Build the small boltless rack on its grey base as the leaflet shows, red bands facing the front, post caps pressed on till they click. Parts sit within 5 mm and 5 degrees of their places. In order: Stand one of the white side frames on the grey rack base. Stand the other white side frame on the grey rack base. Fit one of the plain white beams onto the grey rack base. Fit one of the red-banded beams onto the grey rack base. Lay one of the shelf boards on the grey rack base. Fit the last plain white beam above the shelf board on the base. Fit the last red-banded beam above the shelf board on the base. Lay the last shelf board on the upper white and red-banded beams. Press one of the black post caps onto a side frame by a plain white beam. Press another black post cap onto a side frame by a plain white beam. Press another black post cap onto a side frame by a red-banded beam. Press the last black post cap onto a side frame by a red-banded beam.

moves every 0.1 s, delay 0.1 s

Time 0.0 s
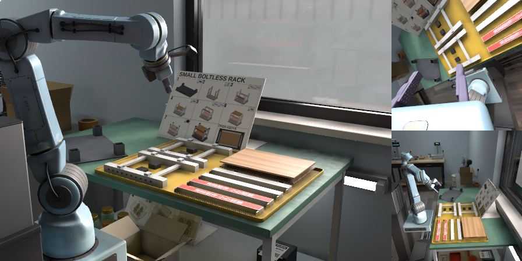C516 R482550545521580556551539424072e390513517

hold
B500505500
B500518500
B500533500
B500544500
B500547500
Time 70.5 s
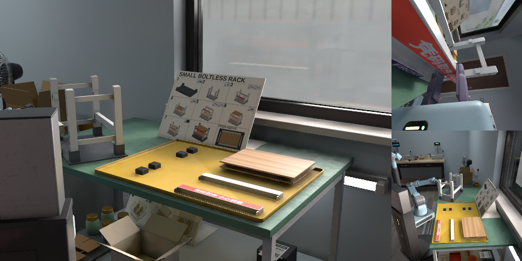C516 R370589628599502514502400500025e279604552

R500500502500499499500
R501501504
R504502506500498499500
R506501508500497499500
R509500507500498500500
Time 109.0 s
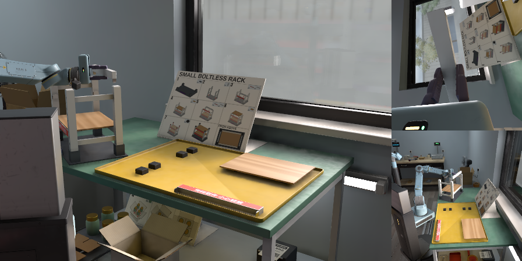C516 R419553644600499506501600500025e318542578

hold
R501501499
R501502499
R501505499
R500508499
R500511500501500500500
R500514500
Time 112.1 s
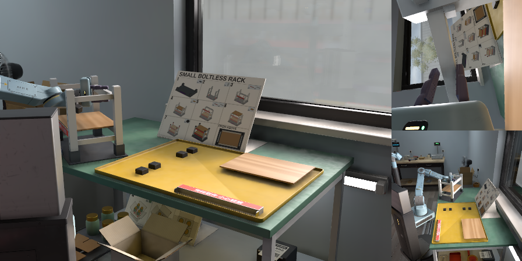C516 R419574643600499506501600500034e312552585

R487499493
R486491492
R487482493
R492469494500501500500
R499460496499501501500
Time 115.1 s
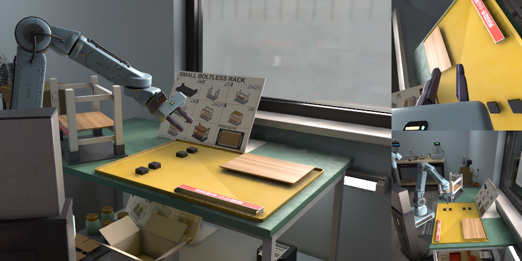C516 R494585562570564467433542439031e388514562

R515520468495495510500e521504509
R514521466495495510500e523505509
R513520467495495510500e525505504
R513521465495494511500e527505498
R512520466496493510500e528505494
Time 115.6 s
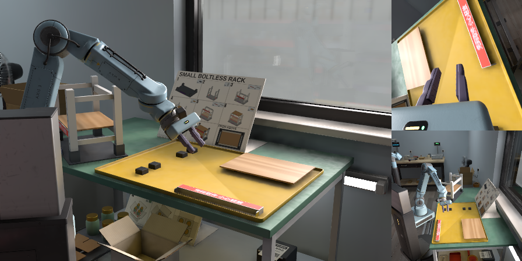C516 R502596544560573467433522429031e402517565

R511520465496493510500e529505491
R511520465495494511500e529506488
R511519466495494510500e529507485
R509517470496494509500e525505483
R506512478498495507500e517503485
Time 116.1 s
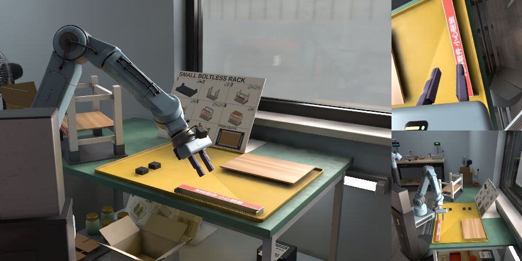C516 R508607525549580466440504420031e417520558

R503507487499497504500
R501503493499498502500
R501502497
hold
R500500500
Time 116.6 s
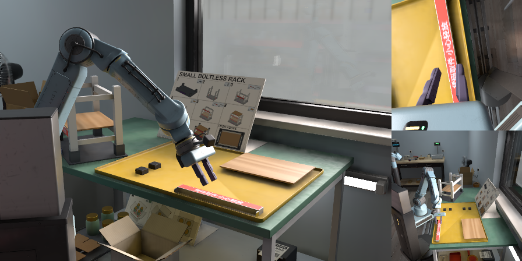C516 R509609521547582467442500418031e421521556

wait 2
R502504499
R504509497
R507514495
R509517493
R509517493
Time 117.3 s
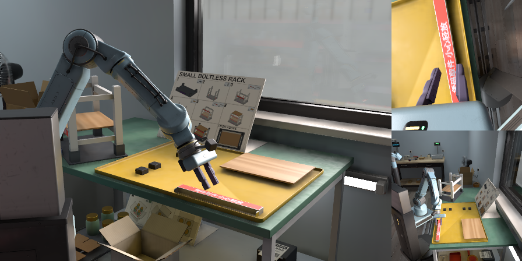C516 R511614520547582467442500418031e426524555

R508514494
R506509496
R504507498
hold
hold
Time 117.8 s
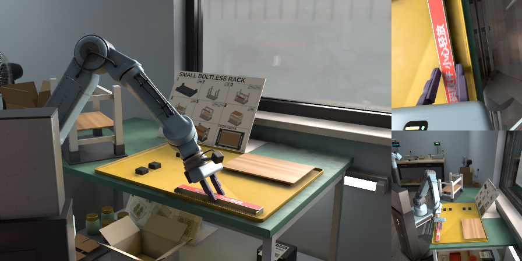C516 R515620517547582467442500418031e431527555

hold
R500500500500500500484
hold
hold
hold
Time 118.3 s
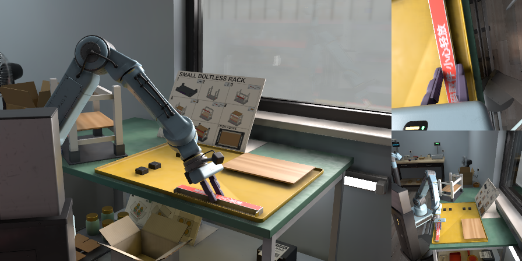C516 R515620517547582467442500418026e431527555

hold
hold
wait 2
R500497500
R500492500
R500484501
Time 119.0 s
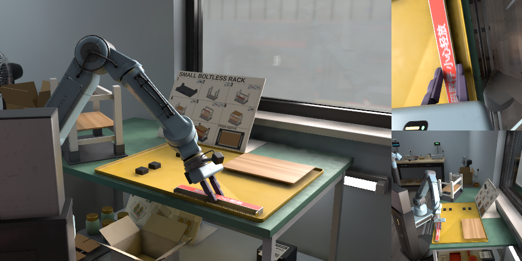C516 R515619517547582467442500418025e430526555

R499476504
R496470513500500498500
R493467522500501497500
R490469532499501496500
R489473538499501495500e470490513
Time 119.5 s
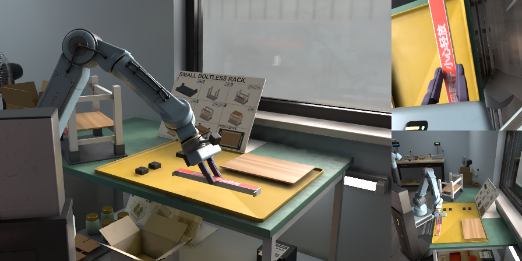C516 R512604524549580466442502419025e418520557

R486473543500502494500e467489507
R484473543501502493500e467490504
R483473544501502493500e467492502
R482473544501502493500
R481472544501502493500
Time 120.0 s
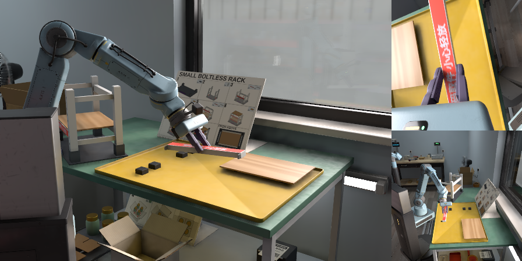C516 R504590548557574466440510421025e400515559

R480472542502501493500
R479471541503501492500
R477471540503502492500
R477471540503502492500
R475471540503502492500
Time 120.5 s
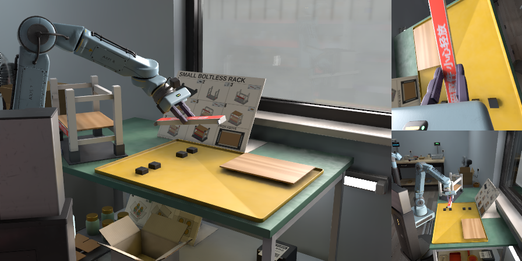C516 R492574570567567467440523424025e389512551

R474471537504502492500
R473470537505501492500
R472470536505501492500
R470470535506502491500
R468470534506502491500
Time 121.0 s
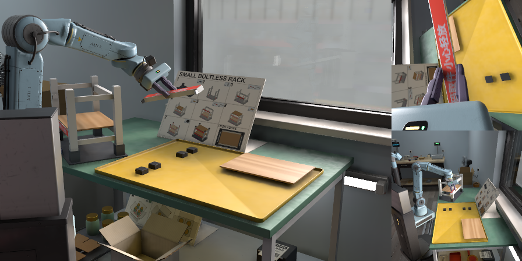C516 R477557590576558471442539428025e386511544

R467472532506502491500
R464477533507502490500
R462482532508502489500
R459489531509501489500
R456495531510501489500
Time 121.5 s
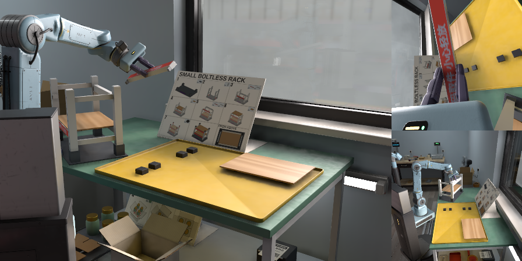C516 R457545607585547476449560438025e383511545

R454499529511502488500
R453501526511502488500
R452502524511501488500
R451502522512501489500
R450502519512501489500
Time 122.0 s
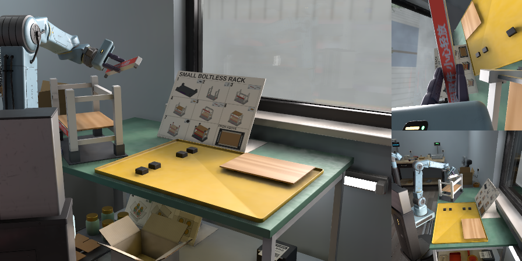C516 R431544622593532483464581455025e378512552

R449501517513501488500
R448501515513501488500
R448502514513501488500
R447502512513501488500
R448502509513500488500
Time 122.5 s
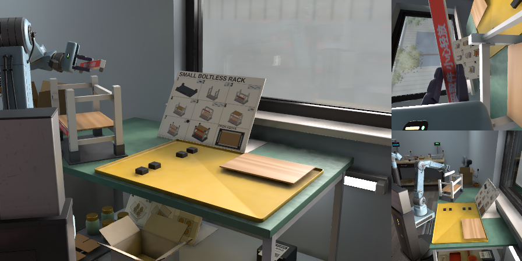C516 R402545630598515487483596479025e368514561

R453504507512500489500
R458507506510500491500
R469512504508500493500
R481515501505500495500e480507508
R492514501e485505505
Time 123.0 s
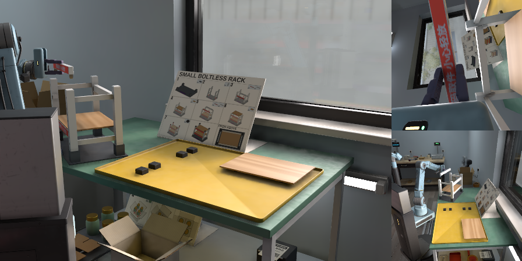C516 R380549632599501490499600499025e355519568

R497509501e492503503
R500505500
R500503500
hold
hold
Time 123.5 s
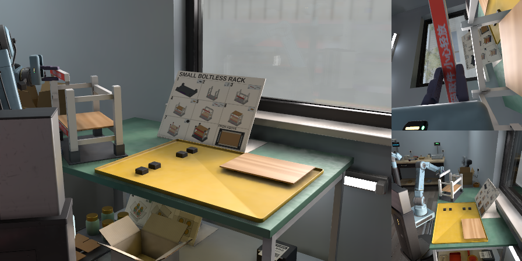C516 R378553633599500489500600500025e353519569

hold
R501500499
R502502499501501500500
R502505500
R501508500
R500510500
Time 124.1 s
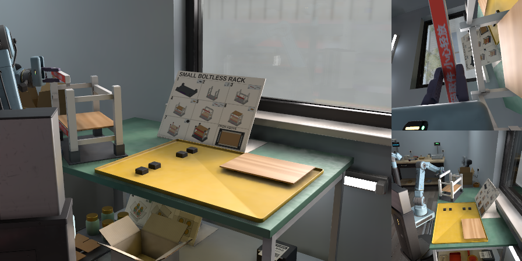C516 R379555633599500488500600501025e353520570

R500513500
R500517500
R500520500500500501500
R500521500
R500520500
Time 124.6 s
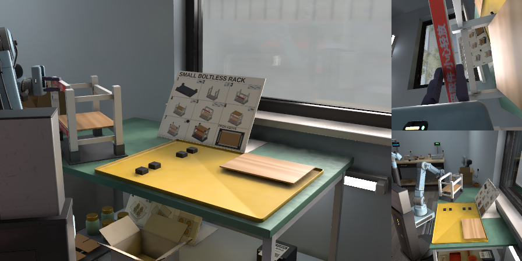C516 R379564633599500489500600501025e353521574

R500518500
R500514500
R500511500
R500509500
R500507500
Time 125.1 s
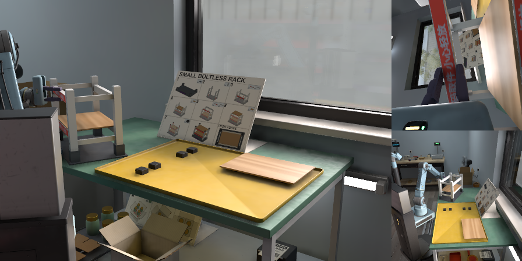C516 R379572633599500488500600501025e352523578

R500504500
hold
R500501500
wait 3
R500501500500500500510
R500501500500500500509
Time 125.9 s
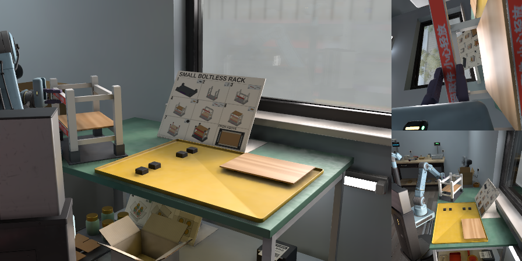C516 R379573633599500488500600501025e351524578

hold
hold
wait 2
R499500499
R496501498
R491501495
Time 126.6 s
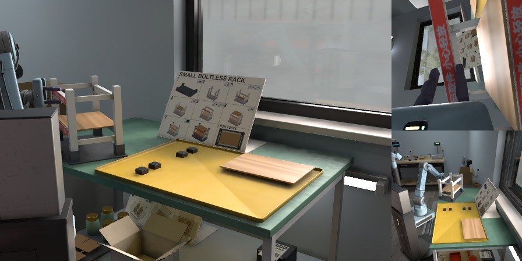C516 R378574632599500488500600501034e351524578

R486498493
R485489492
R487479493
R497470496499499501500
R509466500
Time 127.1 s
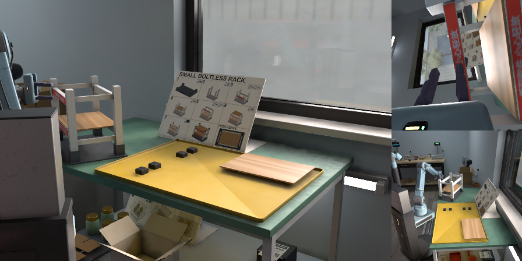C516 R372565629599501489499600500034e350522571

R526472504498498503500
R538480507497496504500
R549486507497495505500
R553491507497495506500
R556493507497494506500
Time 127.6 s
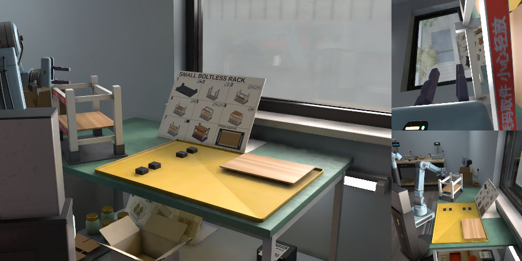C516 R394555632600509495491599495034e364516564

R555494506497493506500
R554494504497493507500
R554495503497494507500
R555496502497493506500
R556498500497493506492
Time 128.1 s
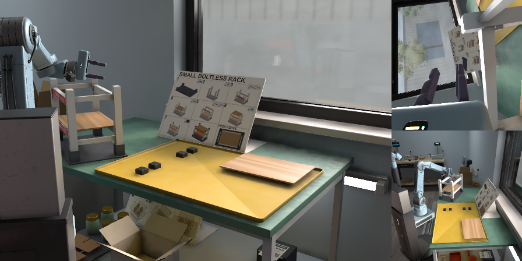C516 R424551635598520506481597487034e376513556

R557500497497493507500
R555502496497492507500
R555505493498492507500
R554508491498492507500
R553510489498492507500
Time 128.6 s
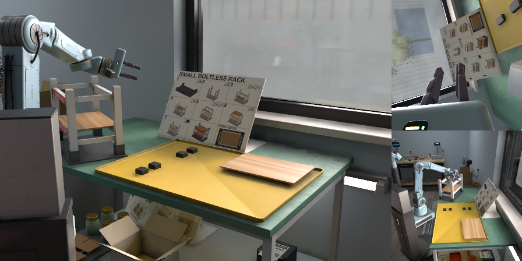C516 R454553632593533517471593478026e382512550

R552512486498492507500
R550516485499492506500
R548519483499492506500
R547522480499492506500
R546524478499491506500
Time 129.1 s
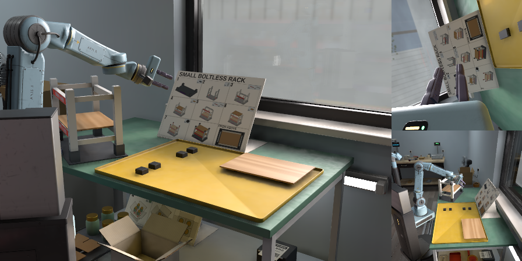C516 R482562624585544529464588470026e386512552

R543527476499491506500
R539527476499492505500
R529521481499494504500e518504509
R518513487500496503500e517502499
R514509488500498502500e515501494
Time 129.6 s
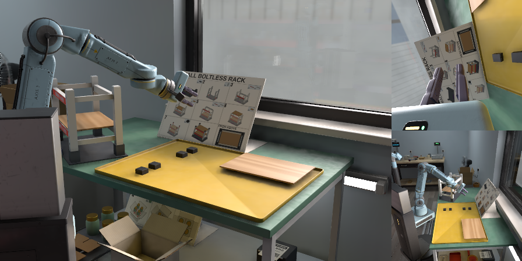C516 R500573613577551538461585464026e395514558

R513510490500498502500
R513510489500497502500e513502498
R516512485500496502500e514504503
R525521476500494504500
R533527467500493505500
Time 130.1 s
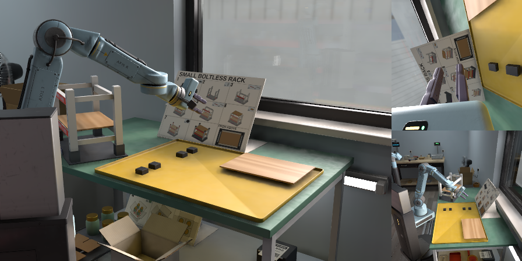C516 R509580605572555543460583461026e404516558

R533527463500492504500
R531526461500492504500
R528526461501492504500
R526525460501492503500
R525524458501492503500
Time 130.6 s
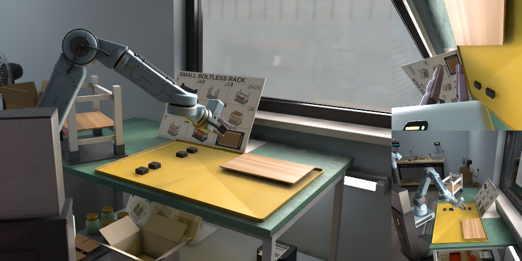C516 R526595584560559553461580455026e425524558

R523525457501492503500
R521525457501492503500
R520523457501493503500
R518521458502493502500
R513517467502494501500
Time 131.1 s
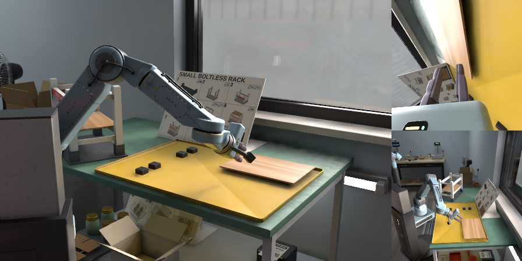C516 R537608561549561562464579451026e445535548

R508512477501497501500
R504506487500498501500
R502502494
R502502497
hold
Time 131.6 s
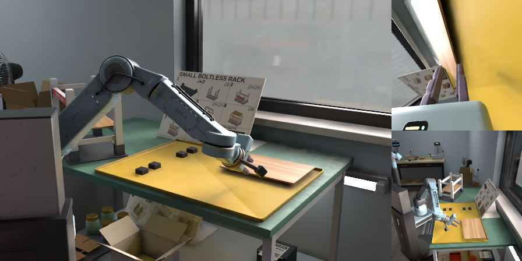C516 R540611554546561564464579450026e450539543

hold
hold
R502502505
R506505509
R511508515
R513510518
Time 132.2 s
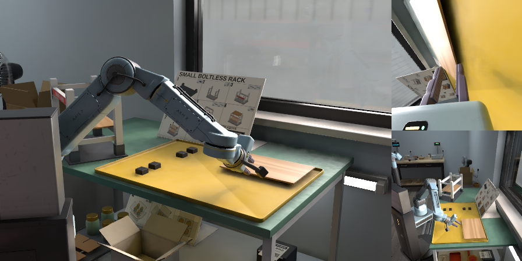C516 R542613556546561564464579450026e452542545

R510512517
R508512513
R504510506
R503507503
R502503502500500499500
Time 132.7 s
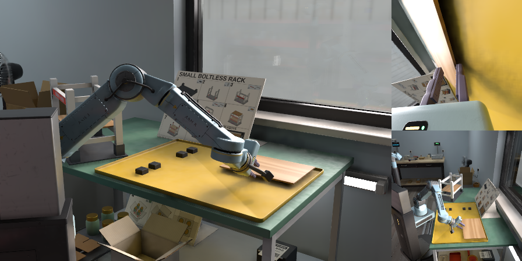C516 R546619563546561564464579450026e456546548

R502500504
R502495503503500498500
R502491502505500496500
R502487501507500495500
R502483504508499494500
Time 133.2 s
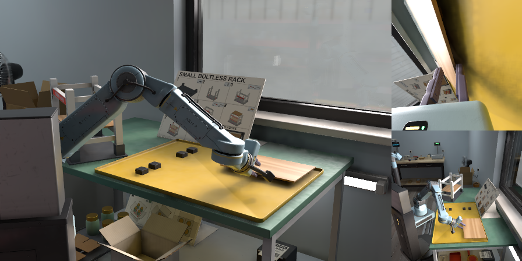C516 R547617565548556567468583454026e456545546

R503481504509500494500
R504480505510500493500
R504484507509500494500
R505489507507500495500
R506495510505500496500
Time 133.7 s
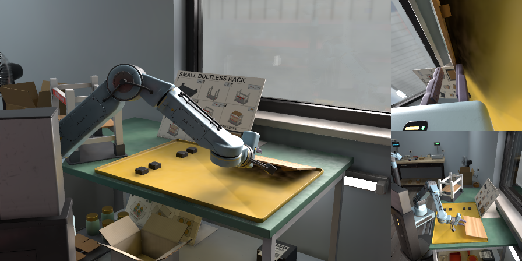C516 R549607568553538575478592469026e455544542

R507501509503500498500
R506503508
R504502505501500499500
R502501503
hold
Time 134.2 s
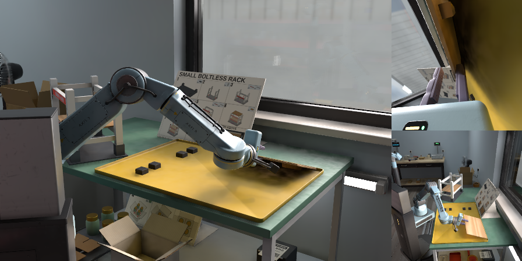C516 R552607571554533577481594473026e457546543

hold
R500500500500500500474
hold
hold
hold
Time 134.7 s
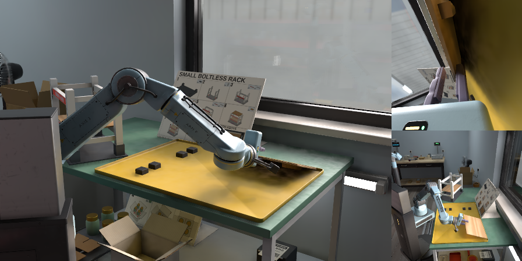C516 R552607572554533577481594473010e457546543

hold
hold
hold
hold
R500497500
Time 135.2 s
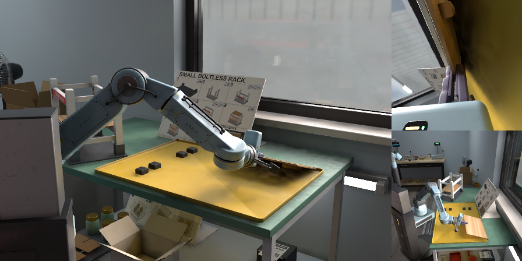C516 R552607572554533577481594473004e457546543

R499492500
R498483500
R496476501
R489469505501501499500
R480466508501502499500
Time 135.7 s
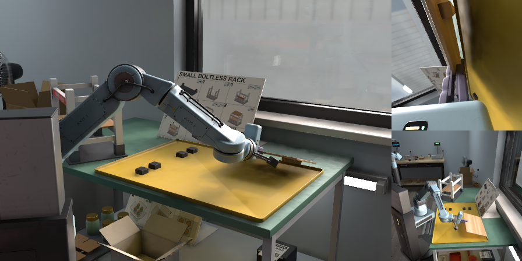C516 R551599572555534577481594472004e451541544

R470467511501502499500
R463470514501502499500
R458471516501503499500
R457472516501503498500
R456473517502503498500
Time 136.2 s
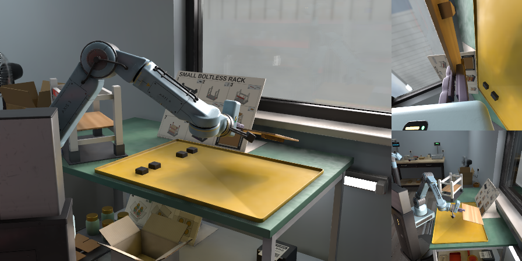C516 R532583579559531574481595475004e429524547

R456474518502503499500
R456475517501503499500
R455475517501503499500
R454476517501503499500
R455478518502503498500
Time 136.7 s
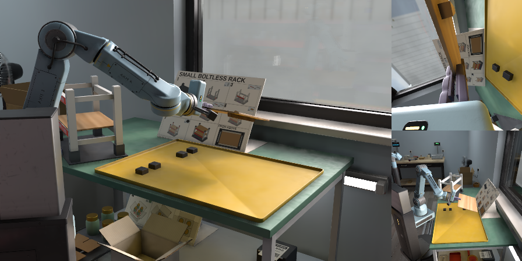C516 R507569588565528571482596478004e401513544

R453478518502503498500
R454479517501503499500
R454479518501503499500
R454481518502503498500
R453482518502503498500e457503485
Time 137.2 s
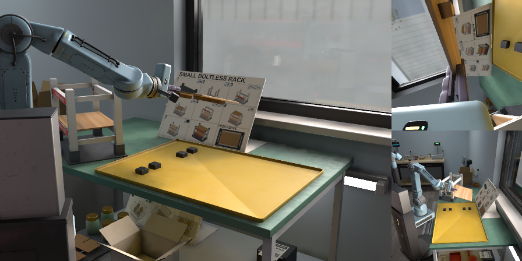C516 R481557597570525567483597482004e375511533

R452483518501502498500e456505490
R453484519501503498500
R452485519502503499500
R450485519502503499500
R451487518502503498500
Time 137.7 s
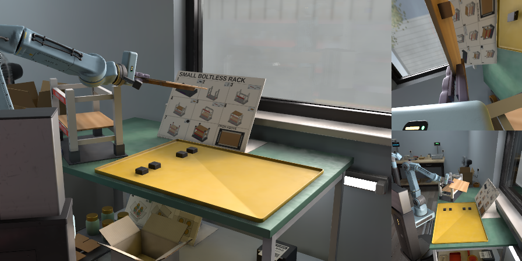C516 R455549607574522563484598485004e349516531

R452489519501503498500
R451490520501504498500
R450490519502504498500
R450491519502503498500
R450492519502503498500
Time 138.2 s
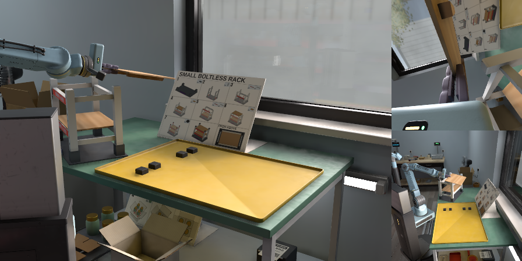C516 R430544616579518558486598488004e326526536

R450494520502503498500
R449496520501503498500
R451496519501503498500
R450497519502503498500
R452500518502503498500
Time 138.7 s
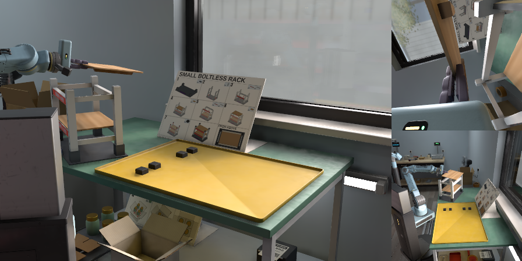C516 R400541627583514553488599492004e302547541

R457505517501503498500
R465510514501503499500
R477514509
R487517505501501499500
R496514502
